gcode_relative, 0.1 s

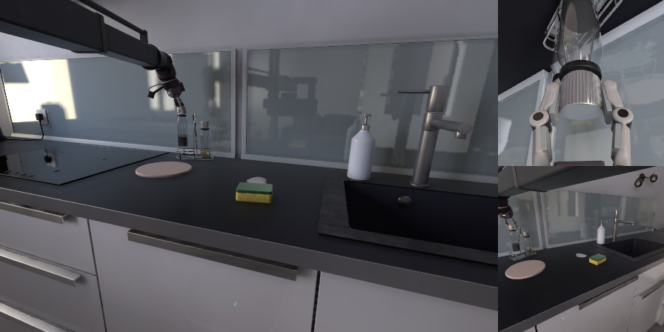R 1110 216 1132, 29 -20 -93, 56 83 0, 32. Camera 212 -385 1174, 92 31 -26, 32 -95 2

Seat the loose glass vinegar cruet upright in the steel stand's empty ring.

G91 G1 X7.2 Y2.0 Z0.5 A0.0 B0.0 C0.0 S0.0
